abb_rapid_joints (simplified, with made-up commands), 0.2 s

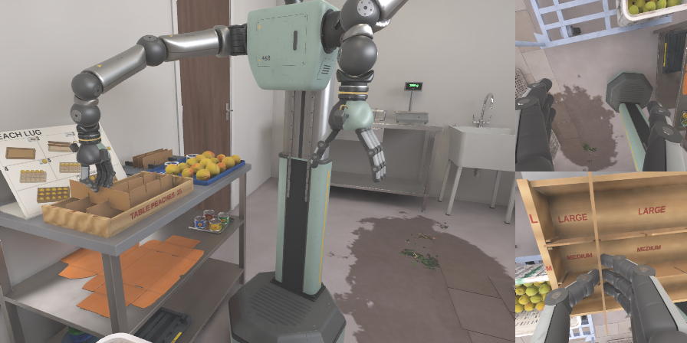R joints 81 25 -118 44 -66 13 -80, 634 -355 109, -6 -8 -99, -97 -24 8, 0, tips 0 -9 145, 23 6 146, 0 7 147, -23 7 146. L joints -43 131 16 121 -47 9 -125, 432 366 255, 0 0 -100, 0 -100 0, 126, tips 0 76 145, 23 -74 147, 0 -74 147, -23 -74 147. Torso joints 888. Base. Camera 1071 576 421, -79 -55 -27, -58 81 2
T_ROB_R: MoveAbsJ [81.2,25.3,-117.8,44.2,-66.5,13.4,-80.2], v10, fine, tool0;
T_ROB_R: g_MoveTo 0.0;
T_ROB_R: Set_thumb [0.0,-8.5,144.6];
T_ROB_R: Set_index [23.0,6.4,146.4];
T_ROB_R: Set_middle [0.0,6.5,146.6];
T_ROB_R: Set_ring [-23.0,7.1,146.2];
T_ROB_L: MoveAbsJ [-43.4,130.6,16.4,120.6,-46.9,8.6,-124.6], v10, fine, tool0;
T_ROB_L: g_MoveTo 126.1;
T_ROB_L: Set_thumb [0.0,75.8,144.9];
T_ROB_L: Set_index [23.0,-74.1,146.5];
T_ROB_L: Set_middle [0.0,-74.1,146.5];
T_ROB_L: Set_ring [-23.0,-74.1,146.5];
Set_torso [887.7];
Set_base [0.0,0.0,0.0];

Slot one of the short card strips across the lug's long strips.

T_ROB_R: MoveAbsJ [80.7,25.1,-117.8,42.9,-66.1,14.8,-81.2], v30, fine, tool0;
T_ROB_R: Set_thumb [0.0,9.1,135.4];
T_ROB_R: Set_index [23.0,-3.3,142.3];
T_ROB_R: Set_middle [0.0,-4.8,141.3];
T_ROB_R: Set_ring [-23.0,-1.8,142.3];
